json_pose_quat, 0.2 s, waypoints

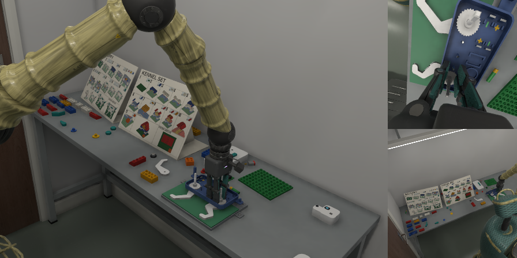R 510 -700 48, 0 0 -100, 95 -32 0, 22. Base. Camera -466 -1082 781, 81 40 -43, 45 -89 3
{"arm": {"position": [0.510, -0.700, 0.048], "rotation": [0.002, -0.811, -0.585, 0.001], "gripper": 0.022}, "base": [0.000, 0.000, 0.000]}

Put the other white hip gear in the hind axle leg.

{"arm": {"position": [0.510, -0.701, 0.062]}}
